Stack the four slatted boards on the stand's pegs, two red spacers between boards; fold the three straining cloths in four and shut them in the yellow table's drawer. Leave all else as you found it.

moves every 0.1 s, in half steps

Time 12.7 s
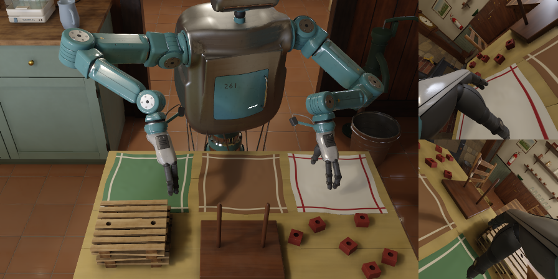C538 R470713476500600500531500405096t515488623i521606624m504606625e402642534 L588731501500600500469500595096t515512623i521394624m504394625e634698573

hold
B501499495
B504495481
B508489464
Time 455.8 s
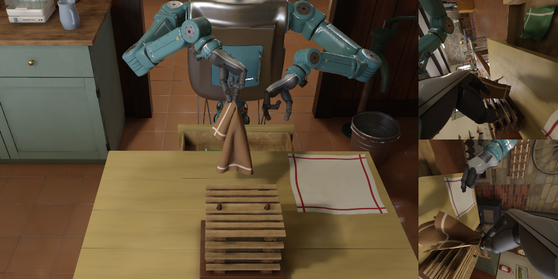C538 R515666508501570429600500501000t514539625i516552626m506545562e440669571 L553697530501557418600500501025t515481624i515425625m507457574e637688598

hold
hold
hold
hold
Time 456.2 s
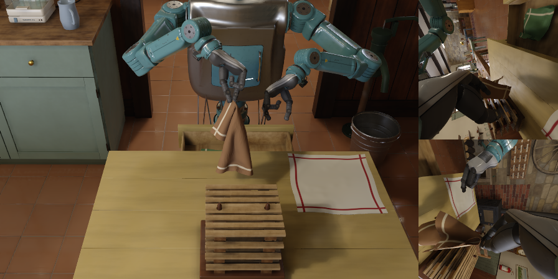C538 R515666508501570429600500501000t514539625i516552626m506545562e440669571 L553697530501557418600500501025t515481624i515425625m507457574e637688598

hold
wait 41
R500496500 L494502498497500501500
R500490500 L487506495493500501500
R500486500498500499500 L482510492489500500500
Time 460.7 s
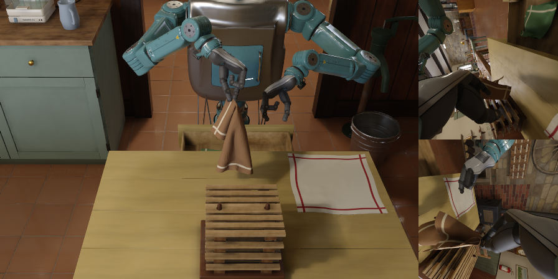C538 R515665508501570429600500501000t514539625i516552626m506545562e441668571 L551698529501555416600500501025t515481624i515425625m507457574e636689598

R500482500496500498500 L478510491486500498500
R500480500496500500500 L476512490485500500500
R500480500496500500500 L476514490485500500500
R500482500 L473512491483500499500
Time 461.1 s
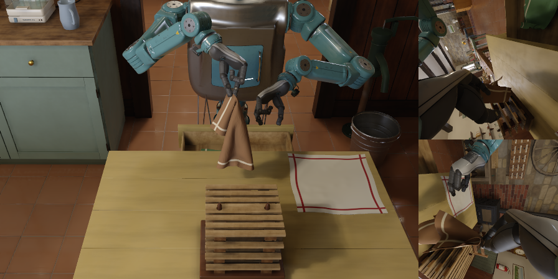C538 R515661508501568427600500501000t514539625i516552626m506545562e441666571 L546700527501545411600500502025t515481624i515425625m507457574e632695597

R500482500496500498500 L473512491483500499500
R500480500496500500500 L476512490485500500500
R499480502496500500500 L476512490485500500500
R499482502 L474512489483500499500
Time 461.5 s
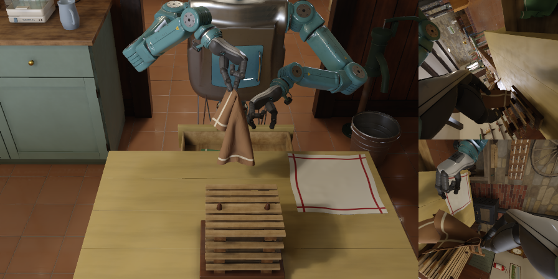C538 R515657508501566425600500502000t514539625i516552626m506545562e441664570 L541702524501535406600500502025t515481624i515425625m507457574e627701597

R498482499496500498500 L474514489483500499500
R500480500496500500500 L474514489485500500500
R500480500496500500500 L476512490485500500500
R500482500 L476512490485500500500
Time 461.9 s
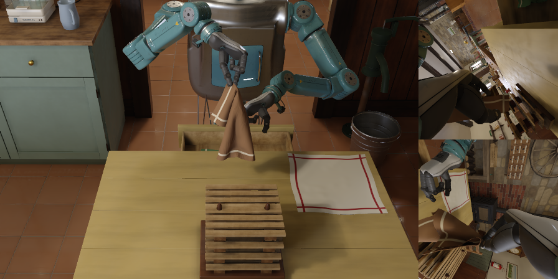C538 R515653508501564423600500501000t514539625i516552626m506545562e442662570 L535704522501524403600500502025t515481624i515425625m507457574e621708598

R500482500496500500500 L474512489483500499500
R502482501 L474512489485500500500
R501482503496500500500e497486501 L478512491486500498500
R499486502 L483508493489500500500
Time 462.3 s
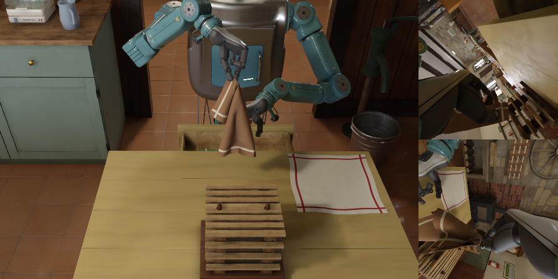C538 R515648508501562421600500501000t514539625i516552626m506545562e442660570 L529707519502511401600500502025t515481624i515425625m507457574e615714599

R500492500 L489506495494500500500
L494504498496500500500
R500498500 L498502499
hold
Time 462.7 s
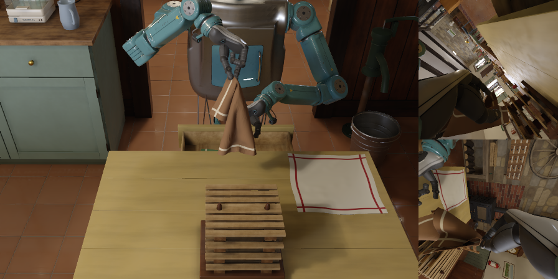C538 R515647508501562421600500501000t514539625i516552626m506545562e442659570 L528707519502509400600500502025t515481624i515425625m507457574e613716600

hold
hold
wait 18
L499500491
L501500483t500499500
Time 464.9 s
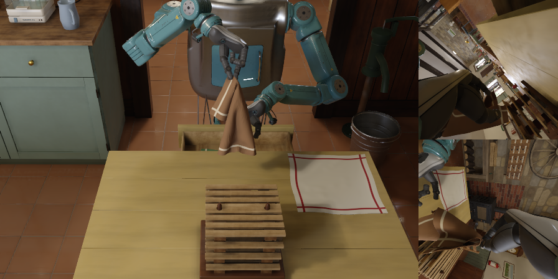C538 R515647508501562421600500501000t514539625i516552626m506545562e442659570 L528707518501509400600500501025t515481624i515425625m507457574e613715600

L501500472t501500500i500501500
L502500464t500499500
L501500461t500496500i500503500
L501500461t500499500i500501500
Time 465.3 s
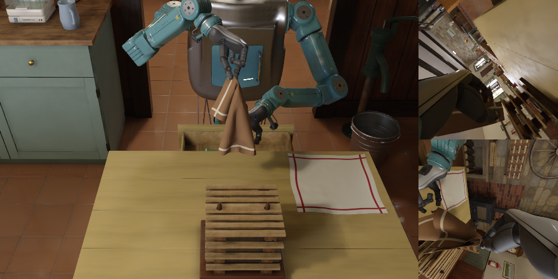C538 R515647508501562421600500501000t514539625i516552626m506545562e442659570 L528707510502509400600500502022t515479624i515427625m507457574e611713597

L500498463t500497500i500503500
L501498466t500501500i499500500
L501500472i500499500
L501500481t500502500i500499500
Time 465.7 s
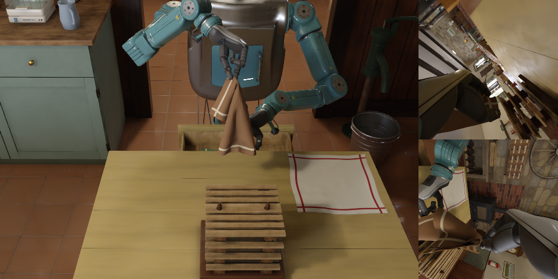C538 R515647508501562421600500501000t514539625i516552626m506545562e442659570 L528707504502509400600500502022t515479624i515427625m507457574e610710593

hold
L499500497
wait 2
Lt500497500i500502500
Lt500495500i500504500
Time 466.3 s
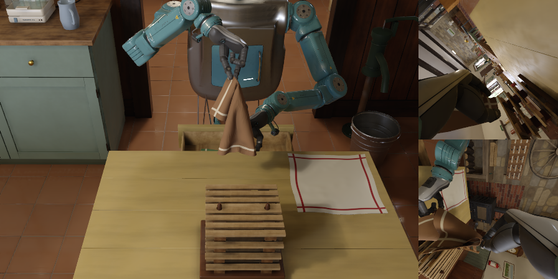C538 R515647508501562421600500501000t514539625i516552626m506545562e442659570 L528707502502509400600500502022t515479624i515427625m507457574e609710592

Lt500495500i500504500
Lt500495500i500504500
Lt500496500i500505500
Lt500496500
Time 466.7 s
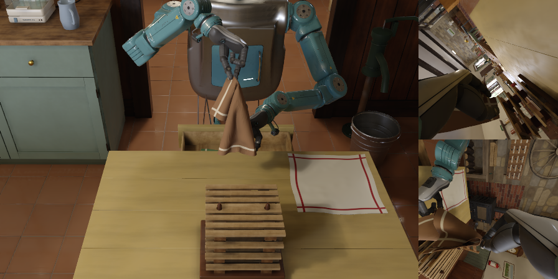C538 R515647508501562421600500501000t514539625i516552626m506545562e442659570 L528707502502509400600500502015t515474624i515431625m507457574e609710592

Lt500496500i500505500
Lt500496500i500505500
Lt500496500i500505500
Lt499496500i500505500
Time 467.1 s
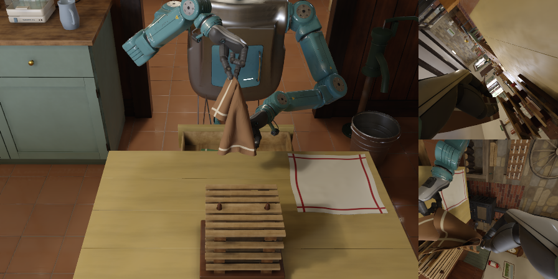C538 R515647508501562421600500501000t514539625i516552626m506545562e442659570 L528707502502509400600500502006t516469624i515438625m507457574e609710592

Lt499496500i500505500
Lt500496500i501505500
Lt500495500i501505500
Lt500495500i501505500
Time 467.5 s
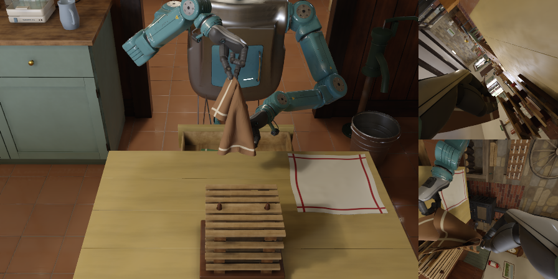C538 R515647508501562421600500501000t514539625i516552626m506545562e442659570 L528707502502509400600500502000t515464624i516443626m507457574e609710592

Lt500495500i500505500
Lt500495500i500505499
Lt500494500i501506499
Lt500492499i501507498
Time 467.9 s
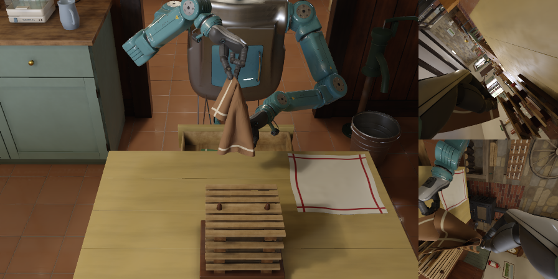C538 R515647508501562421600500501000t514539625i516552626m506545562e442659570 L528707502502509400600500502000t515461625i516446626m507457574e609710592

Lt501493498
Lt502485494i503515494m500500498
Lt502478491i504522491m500500497
Lt502476491i503522491m500500497
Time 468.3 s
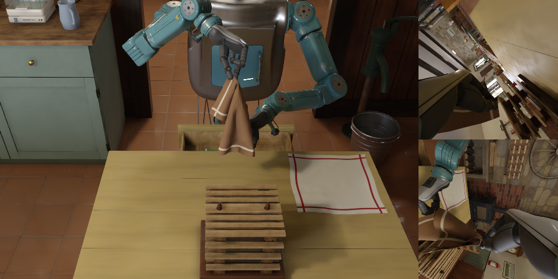C538 R515647508501562421600500501000t514539625i516552626m506545562e442659570 L528707502502509400600500502000t516462626i518448626m507457572e609710592

Li503521491m500500497
Lm500500497
Lm500500497
Lm500500497
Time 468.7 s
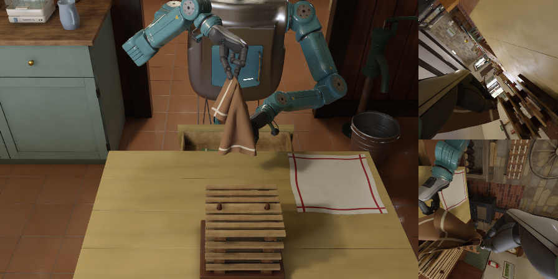C538 R515647508501562421600500501000t514539625i516552626m506545562e442659570 L528707502502509400600500502000t515461626i516448626m507457568e609710592

Lm500500497
Lm500500497
Lm500500497
Lm500499498
Lm500499498
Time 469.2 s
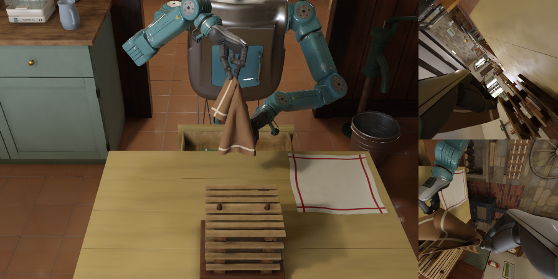C538 R515647508501562421600500501000t514539625i516552626m506545562e442659570 L528707502502509400600500502000t515461626i516448626m507457564e609710592

hold
Lm500499499
hold
hold
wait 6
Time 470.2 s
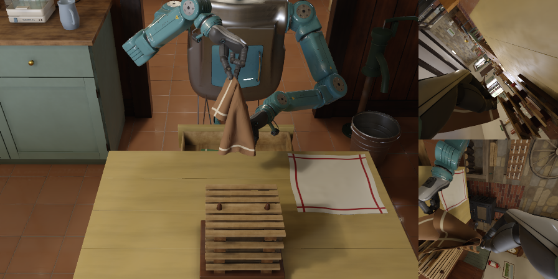C538 R515647508501562421600500501000t514539625i516552626m506545562e442659570 L528707502502509400600500502000t515461626i516448626m507455563e609710592

hold
hold
hold
hold
hold
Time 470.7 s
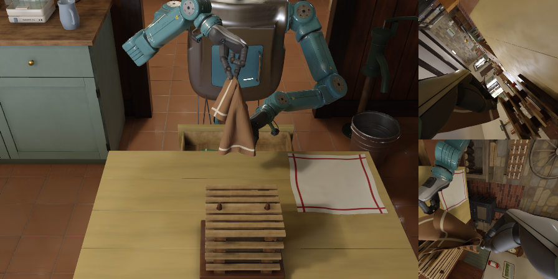C538 R515647508501562421600500501000t514539625i516552626m506545562e442659570 L528707502502509400600500502000t515462626i516448626m507455563e609710592

hold
hold
hold
hold
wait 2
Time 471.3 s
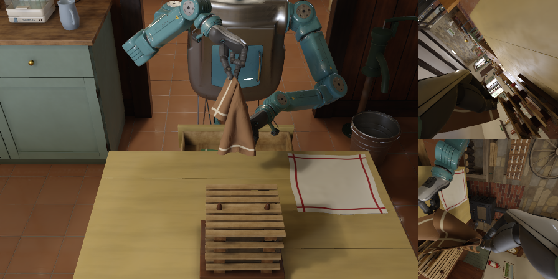C538 R515647508501562421600500501000t514539625i516552626m506545562e442659570 L528707502502509400600500502000t515462626i516448626m507455563e609710592

hold
hold
hold
R498500499 L504494502505498504500
R496500500 L510486502511498511500
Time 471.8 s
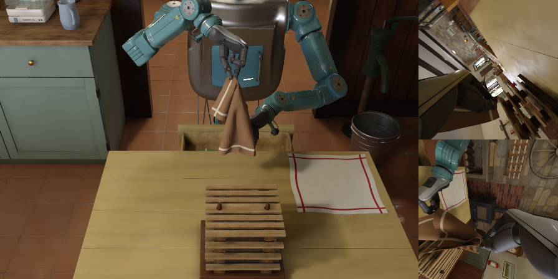C538 R515647508501562421600500501000t514539625i516552626m506545562e442659570 L528707503502509400600500502000t515462626i516448626m507455563e609710592

R494502500 L516478502515496517500
R492502499 L519472501519492521500
R489502500 L521470502521492524500
R489502500 L521470502521492524500
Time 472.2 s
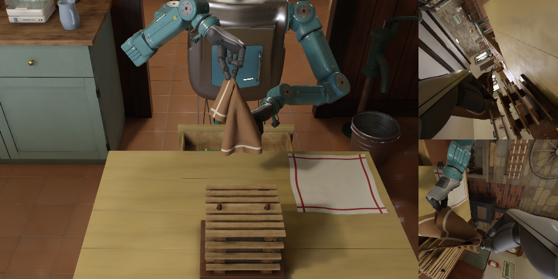C538 R513648508501562421600500501000t514539625i516552626m506545562e440660571 L533701503504524403598516508000t515462626i516448626m507455563e612708592

R491504501 L519472501522492524500
R491504501 L520470499522492524500
R491504501 L520468499521492524500
R492504499 L519470501521494524500
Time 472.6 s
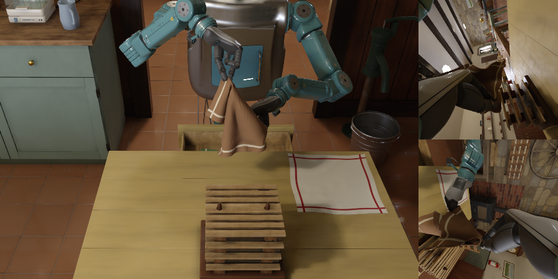C538 R511648508501562421600500501000t514539625i516552626m506545562e439660571 L537695504504540408593531517000t515462626i516448626m507455563e613706591

R492504499 L517470501521494524500
R491504501 L517470501521492524500
R491504501 L515470500522492524500
R494504500 L514470502523492523500
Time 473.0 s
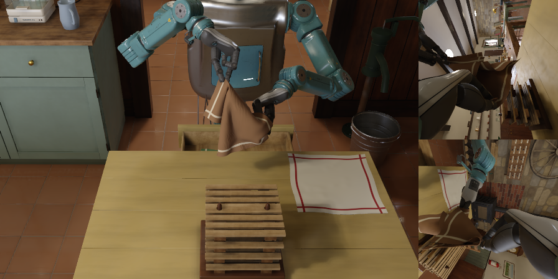C538 R509649508501562421600500501000t514539625i516552626m506545562e437661572 L540690504499555416585544528000t515462626i516448626m507455563e614703589

R494504500 L513470501521492522500
R491506501 L511470500521492524500
R491506501 L509470499521492524500e498484490
R494506500 L509470499521492524500
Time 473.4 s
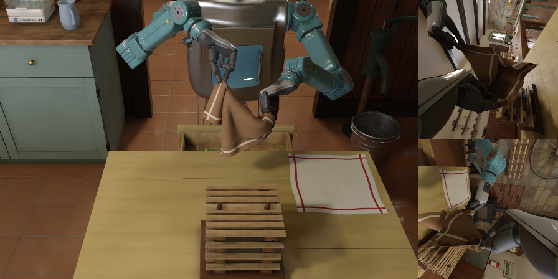C538 R508651508501562421600500501000t514539625i516552626m506545562e436662572 L543684505493567426575552541000t515462626i516448626m507455563e613701587

R494504500 L509472499521492524500
R494506500 L508472501522494524500
R494506500 L508470501522494524500
R493506501499502497500 L509470499521492524500
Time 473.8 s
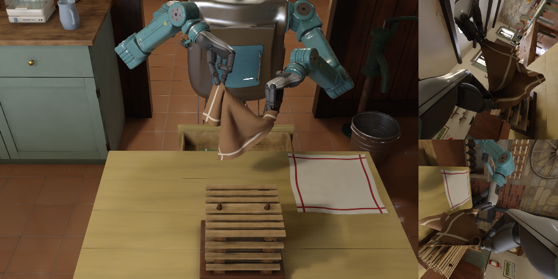C538 R506652508501562421600500501000t514539625i516552626m506545562e434663573 L544678505484576438562557553000t515462626i516448626m507455563e611698585

R493506501 L509472499521492524500
R493508501 L506472500521492524500
R493510501499502497500 L506472500521492522500
R493510501 L508472501521492522500
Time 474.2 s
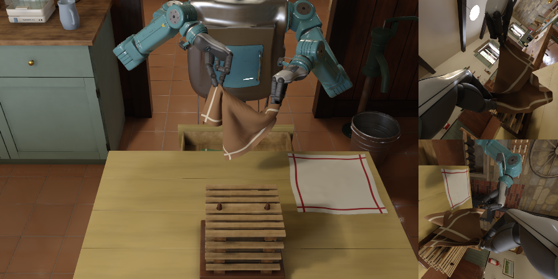C538 R505654508501561421600498500000t514539625i516552626m506545562e432665574 L545672506473582449548557566000t515462626i516448626m507455563e609695582

R493508501499502497500 L508472501521492524500
R495508502499502497500 L507470499521492524500
R495510502499502497500 L507472499522492524500
R495510502500502496500 L506472500522494524500
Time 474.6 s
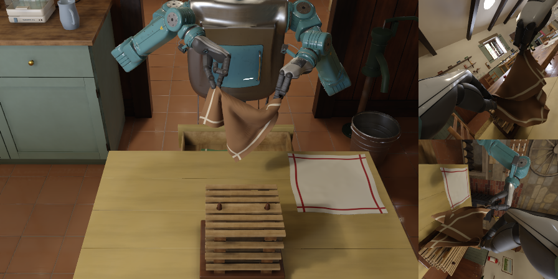C538 R504655509501560420600496499000t514539625i516552626m506545562e430668575 L547665506461583461534553578000t515462626i516448626m507455563e607692580

R495510502500504496500 L506472500521494524500
R495512502499504497500 L506472500521492524500
R493512501497502497500 L506474500521492524500
R495512502498502495500 L506474500521492524500
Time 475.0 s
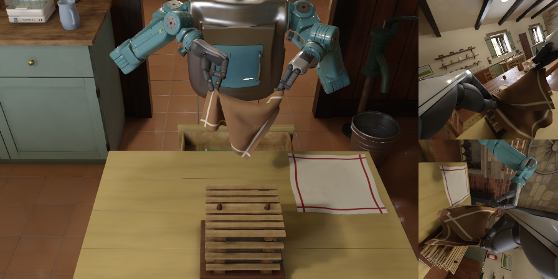C538 R502658509501560420600494496000t514539625i516552626m506545562e428670576 L547660507449581470522546586000t515462626i516448626m507455563e605689578

R495512502500504496500 L506474502521492522500
R495510502500504496500 L504472502521492522500
R494512504498502495500 L504474502521492524500
R494512504498502495500 L504474502521492524500
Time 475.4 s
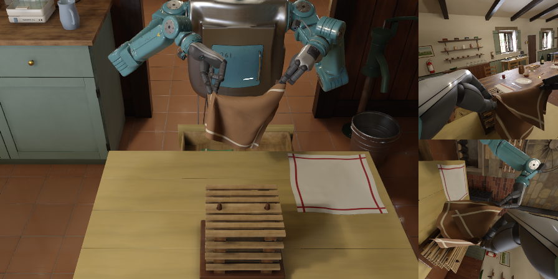C538 R501660510501559419599490494000t514539625i516552626m506545562e426673578 L548653507435574480509533594000t515462626i516448626m507455563e603685576

R497512503498504495500 L504474502521492524500
R497512503498504495500 L504476502519494521500
R497510503 L502482501515496517500
R497506501501502498500 L502488501511496511500
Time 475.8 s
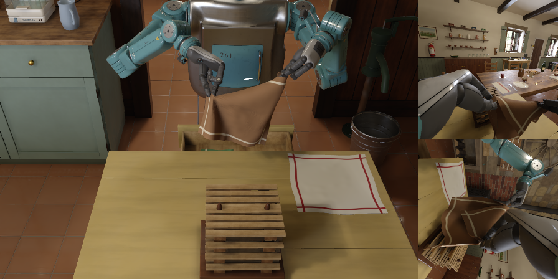C538 R500663510501557418599486492000t514539625i516552626m506545562e424676579 L548648508425565487500520598000t515462626i516448626m507455563e601683575

R500502500 L502494501
hold
hold
hold
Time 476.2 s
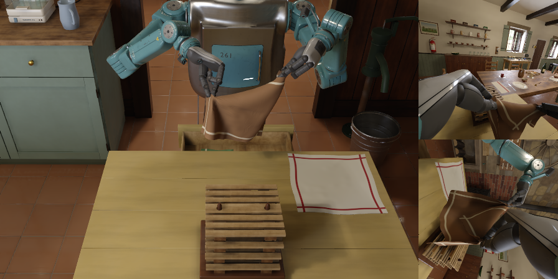C538 R500663510501558418599486491000t514539625i516552626m506545562e424677579 L548647508424564488499517599000t515462626i517448626m507455563e601682575

hold
hold
hold
hold
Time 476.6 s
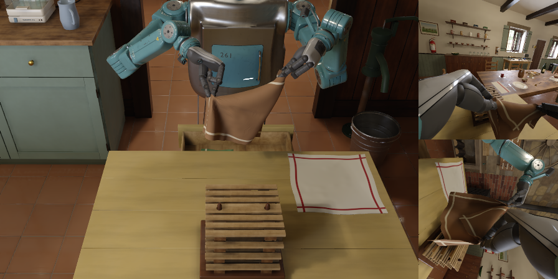C538 R500663510501558418599486491000t514539625i516552626m506545562e425677579 L548647508424564488499517598000t515462626i517448626m507455563e601682575

hold
hold
hold
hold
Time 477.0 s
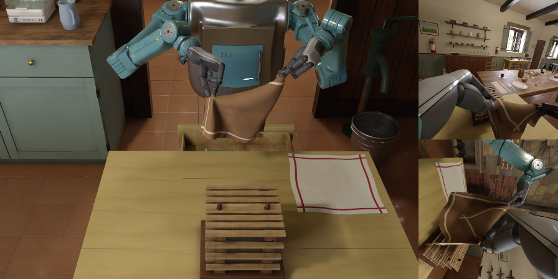C538 R500663510501558418599486492000t514539625i516552626m506545562e425677579 L548647508424564488499517598000t515462626i517448626m507455563e601682575

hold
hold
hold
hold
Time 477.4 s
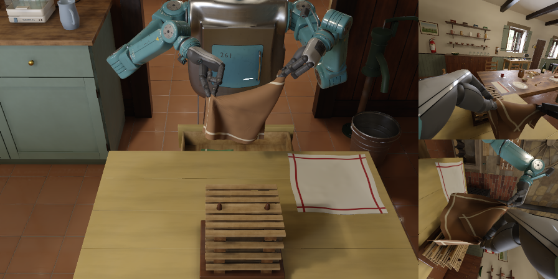C538 R500663510501558418599486492000t514539625i516552626m506545562e425677579 L548647508424564488499517598000t515462626i517448626m507455563e601682575

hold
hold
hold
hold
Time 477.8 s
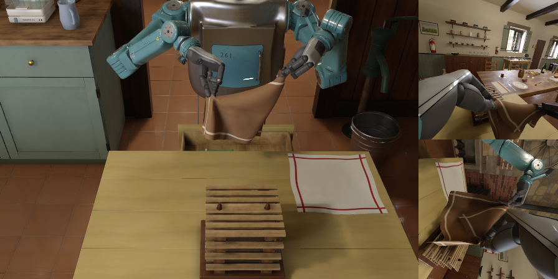C538 R500663510501558418599486491000t514539625i516552626m506545562e425677579 L548647508424564488499517598000t515462626i517448626m507455563e601682575

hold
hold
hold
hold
